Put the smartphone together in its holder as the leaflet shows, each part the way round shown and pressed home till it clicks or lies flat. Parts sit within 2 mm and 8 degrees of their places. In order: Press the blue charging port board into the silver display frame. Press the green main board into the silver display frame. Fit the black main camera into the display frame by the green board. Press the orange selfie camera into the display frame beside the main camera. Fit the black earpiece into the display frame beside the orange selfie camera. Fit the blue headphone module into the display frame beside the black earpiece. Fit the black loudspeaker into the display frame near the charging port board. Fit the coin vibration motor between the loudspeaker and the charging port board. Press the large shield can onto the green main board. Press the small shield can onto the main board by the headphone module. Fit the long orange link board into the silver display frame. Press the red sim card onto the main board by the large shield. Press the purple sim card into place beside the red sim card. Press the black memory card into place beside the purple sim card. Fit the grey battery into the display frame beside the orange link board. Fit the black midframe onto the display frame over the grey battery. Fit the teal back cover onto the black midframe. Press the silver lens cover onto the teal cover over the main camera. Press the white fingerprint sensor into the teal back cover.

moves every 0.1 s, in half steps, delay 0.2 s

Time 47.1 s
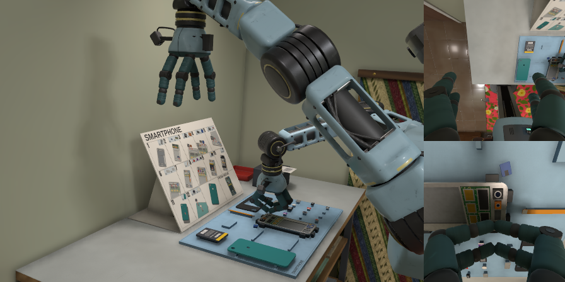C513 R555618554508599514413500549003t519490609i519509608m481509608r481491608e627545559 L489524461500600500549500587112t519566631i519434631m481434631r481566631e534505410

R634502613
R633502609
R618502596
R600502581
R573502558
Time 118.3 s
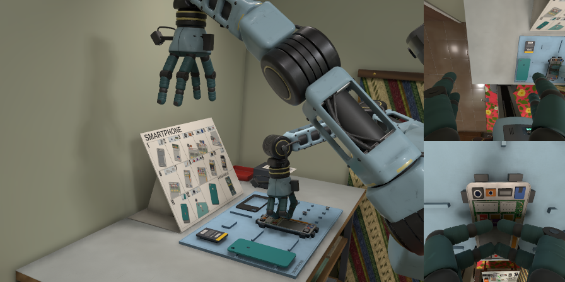C513 R559619537515599492549499587005t519490610i519511610m481507608r481493608e622544558 L489524462500600500549500587112t519566631i519434631m481434631r481566631e534506411

R501508498
R500514500
R500516500
R500514500t500502499i500497498
R501510498t500501500i500499500m500499500
Rt500499500i500501500m500501500r500499500
Rt500496500i500504500m500504500r500496500
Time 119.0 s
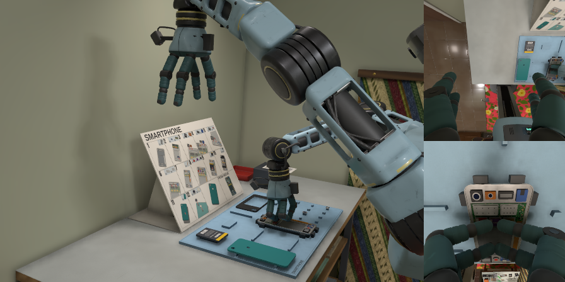C513 R558621537515599492549500587005t519490610i519511610m481507608r481493608e621545558 L489524462500600500549500587112t519566631i519434631m481434631r481566631e534506411

Rt500495500i500505500m500504500r500496500
hold
Rm500502500r500498500
Rt500497501
Ri500503502
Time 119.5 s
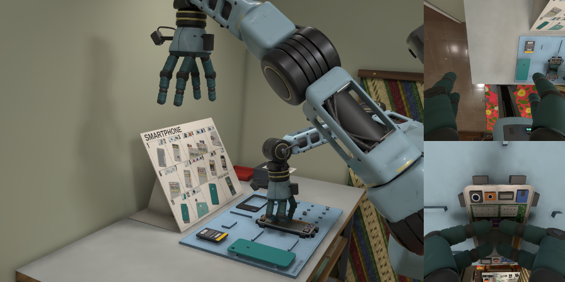C513 R558622537515599492549500587011t519487609i519515609m481511608r481490608e621545558 L489524462500600500549500587112t519566631i519434631m481434631r481566631e534506411

Rt500497502
hold
hold
R502504499
R502502499t500498502
R507498498
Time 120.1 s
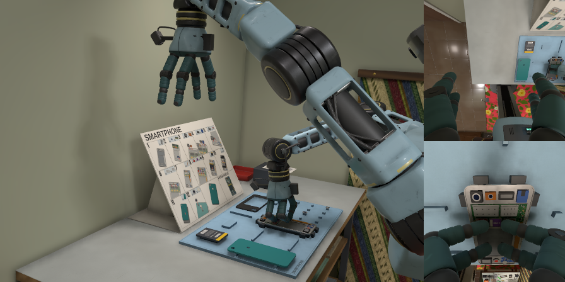C513 R558621537515599492549500587014t518486609i519516609m481512608r481489608e621545558 L489524461500600500549500587112t519566631i519434631m481434631r481566631e534506411

R511494497498498499500t500504501i500495501m500496501r500504501
Rt500505500i500494500
Rt500506499i500494499m500495501r500505501
Rt500506499i500494499m500495500r500505500
Rt500506500i500494499
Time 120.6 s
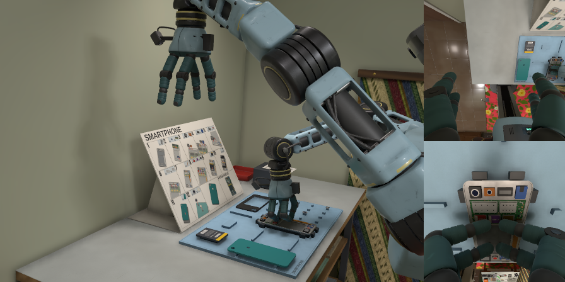C513 R560621537515599491548500588005t518490610i519512610m481508609r481492609e623545558 L489524462500600500549500587112t519566631i519434631m481434631r481566631e534506411

R501506496i500494499
R501510496t500501499i500498498m500497498r500503498
R501512498t500502498i500497497m500495497r500505497
R502514499t500503498i500495497m500493496r500506496
Rt500505497i500492495m500490493r500509493
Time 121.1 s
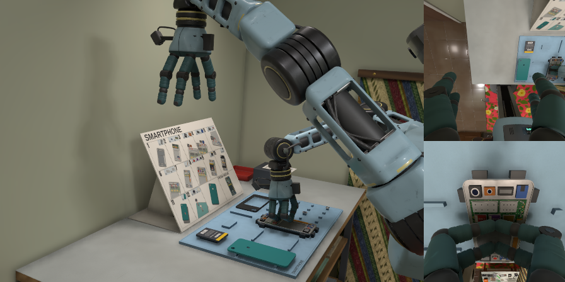C513 R560621537515599491548500588000t519495609i519508609m481506610r481494610e623545558 L489524461500600500549500587112t519566631i519434631m481434631r481566631e534506411

R502510499t500506496i500490493m500489491r500511491
Ri500491494
hold
Rt500505497
hold
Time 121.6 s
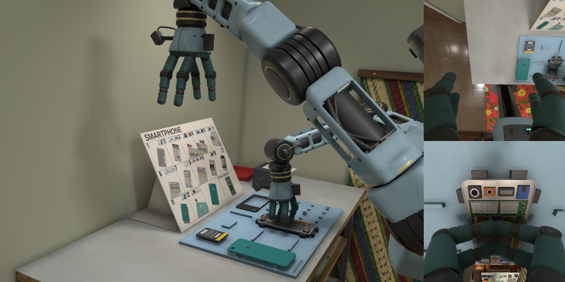C513 R560622537514599492548500588000t519496607i519506607m481505609r481495610e623545558 L489524461500600500549500587112t519566631i519434631m481434631r481566631e534506411

R501500498
R502486499
R510478507t500503498i500493496m500492493r500508493
R526474518t500497499i500499498m500499496r500501496
R555482541t500492501i500506501m500507499r500493499
R587490567t500491501i500508501m500509500r500491500
R615498591
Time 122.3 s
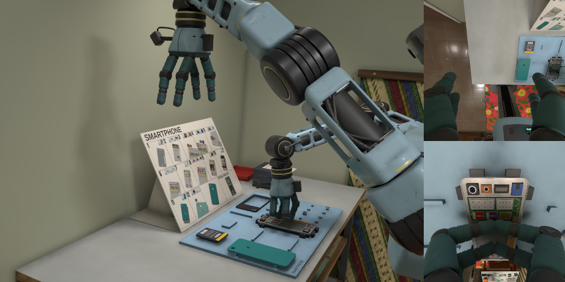C513 R562619539515599491548500587000t519493608i519507608m481506609r481494609e628545559 L489524462500600500549500587112t519566631i519434631m481434631r481566631e534506411

R632500604501502498500
R638502608
R638502606
R628502597
R613502584
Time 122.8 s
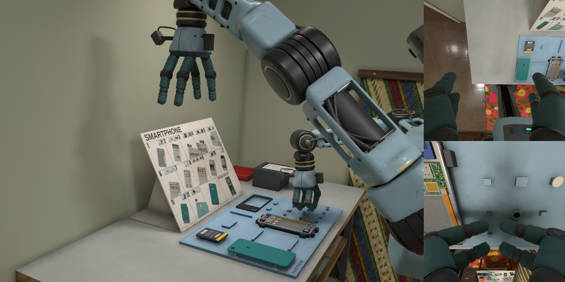C513 R586618558514599491549501587012t519486609i519514609m481514609r481486609e656553557 L489524462500600500549500587112t519566631i519434631m481434631r481566631e534506411

R588504565
R562508545
R536508527
hold
hold
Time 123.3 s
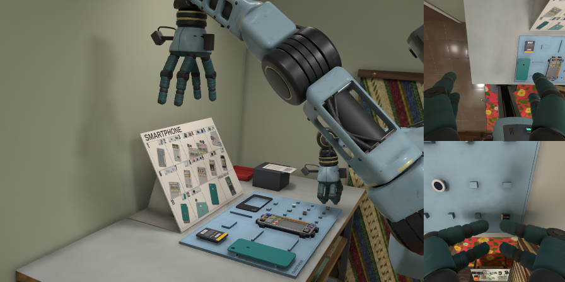C513 R605618573514599491549501587013t519486609i519514609m481515609r481485609e669557551 L489524462500600500549500587112t519566631i519434631m481434631r481566631e534506411

R502500499
hold
hold
R501510498
R502520501502502501500
R502524501
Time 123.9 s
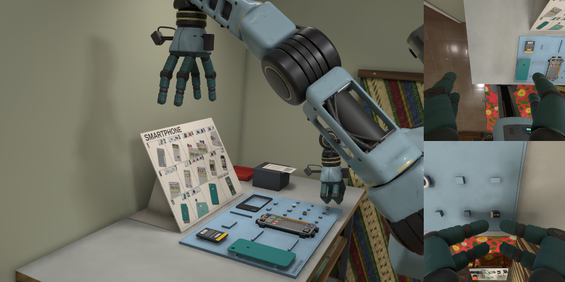C513 R607619574515599491549500587013t519486609i519514609m481515609r481485609e669557551 L489524462500600500549500587112t519566631i519434631m481434631r481566631e534506411

R502522501
R501518498
hold
R501508496
hold
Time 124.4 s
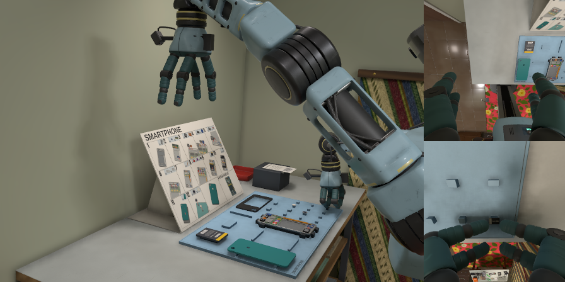C513 R607623575515599492550500587013t519486609i519514609m481515609r481485609e669557551 L489524462500600500549500587112t519566631i519434631m481434631r481566631e534506411

R501502498
Rt500505500i500495500m500495500r500505500
hold
Rt500505500i500495500m500495500r500505500
Rt500505500i500495500m500495500r500505500
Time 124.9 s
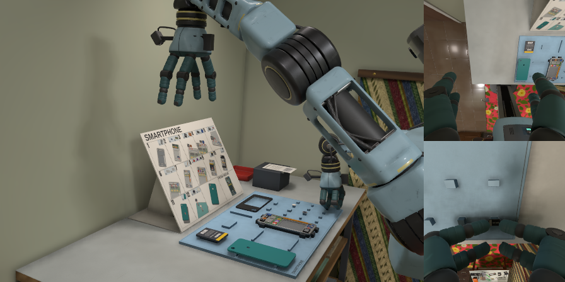C513 R607623575515599492550500587006t519489609i519511609m481512609r481488609e669557551 L489524462500600500549500587112t519566631i519434631m481434631r481566631e534506411

Rt500500499i500500499m500495500r500505500
Rt500501499i500498499m500497500r500503500
Rt500502498i500496497m500499498r500501498
hold
hold
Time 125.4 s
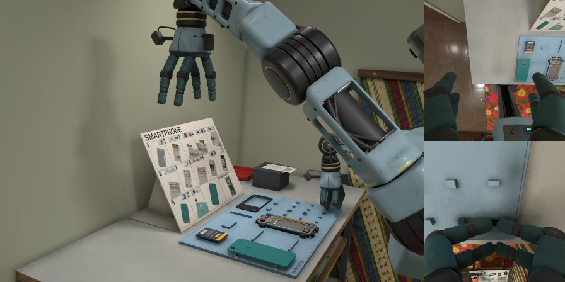C513 R607623575515599492550500587005t519490609i519511610m481507609r481493609e669557551 L489524462500600500549500587112t519566631i519434631m481434631r481566631e534506411

hold
R501500498
R501498498
R501494498
R499488496
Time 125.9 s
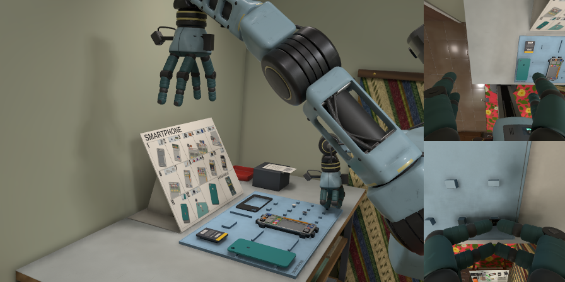C513 R607623575515599492550500587005t519490610i519511610m481507608r481493608e669557551 L489524462500600500549500587112t519566631i519434631m481434631r481566631e534506411

R487480486
R468474472
R433476450
R404482427
R380490410e399456540 Le500500506
